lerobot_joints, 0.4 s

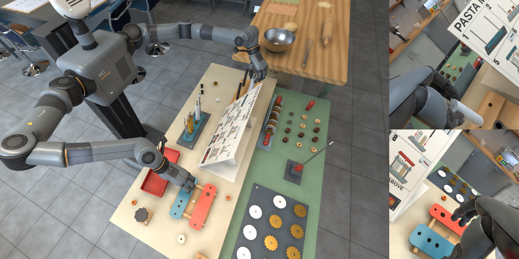R joints 80 84 -93 114 58 -46 65, 624 -280 132, -1 -1 -100, 100 0 -1, 70, tips 17 3 124, 28 90 125, 6 90 124, -16 90 121. L joints 60 62 -43 67 85 -64 -13, 728 372 180, 0 0 -100, -90 43 0, 17, tips 17 -30 123, 25 -64 125, 6 -63 125, -14 -58 121. Torso joints 610. Base. Camera 799 -430 857, -27 46 -85, 89 44 -5
{"right_j1.pos": 80.1, "right_j2.pos": 84.3, "right_j3.pos": -93.1, "right_j4.pos": 114.0, "right_j5.pos": 57.9, "right_j6.pos": -46.2, "right_j7.pos": 64.8, "right_grip.pos": 73, "right_thumb_x.pos": 16.7, "right_thumb_y.pos": 3.4, "right_thumb_z.pos": 123.5, "right_index_x.pos": 27.5, "right_index_y.pos": 90.0, "right_index_z.pos": 124.6, "right_middle_x.pos": 5.6, "right_middle_y.pos": 90.0, "right_middle_z.pos": 124.3, "right_ring_x.pos": -16.5, "right_ring_y.pos": 90.5, "right_ring_z.pos": 120.9, "left_j1.pos": 60.4, "left_j2.pos": 61.5, "left_j3.pos": -42.9, "left_j4.pos": 67.2, "left_j5.pos": 85.1, "left_j6.pos": -63.7, "left_j7.pos": -12.7, "left_grip.pos": 17, "left_thumb_x.pos": 16.9, "left_thumb_y.pos": -30.4, "left_thumb_z.pos": 123.5, "left_index_x.pos": 25.1, "left_index_y.pos": -64.1, "left_index_z.pos": 124.6, "left_middle_x.pos": 5.6, "left_middle_y.pos": -63.3, "left_middle_z.pos": 124.9, "left_ring_x.pos": -13.6, "left_ring_y.pos": -58.1, "left_ring_z.pos": 121.2, "t1.pos": 609.6, "forward.pos": 0.0, "left.pos": 0.0, "turn_left.pos": 0.0}

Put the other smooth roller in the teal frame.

{"right_j1.pos": 80.1, "right_j2.pos": 84.4, "right_j3.pos": -93.1, "right_j4.pos": 114.1, "right_j5.pos": 57.8, "right_j6.pos": -46.2, "right_j7.pos": 64.8, "right_grip.pos": 73, "right_thumb_x.pos": 16.6, "right_thumb_y.pos": 3.5, "right_thumb_z.pos": 123.5, "right_index_x.pos": 27.7, "right_index_y.pos": 89.8, "right_index_z.pos": 124.6, "right_middle_x.pos": 5.6, "right_middle_y.pos": 90.3, "right_middle_z.pos": 124.3, "right_ring_x.pos": -16.9, "right_ring_y.pos": 90.5, "right_ring_z.pos": 120.9, "left_j1.pos": 56.1, "left_j2.pos": 68.2, "left_j3.pos": -40.5, "left_j4.pos": 87.5, "left_j5.pos": 84.4, "left_j6.pos": -65.3, "left_j7.pos": -1.8, "left_grip.pos": 2, "left_thumb_x.pos": 19.5, "left_thumb_y.pos": -47.2, "left_thumb_z.pos": 118.4, "left_index_x.pos": 24.1, "left_index_y.pos": -53.2, "left_index_z.pos": 121.8, "left_middle_x.pos": 5.6, "left_middle_y.pos": -57.4, "left_middle_z.pos": 122.7, "left_ring_x.pos": -13.6, "left_ring_y.pos": -58.0, "left_ring_z.pos": 121.2, "t1.pos": 609.7, "forward.pos": 0.0, "left.pos": 0.0, "turn_left.pos": 0.0}
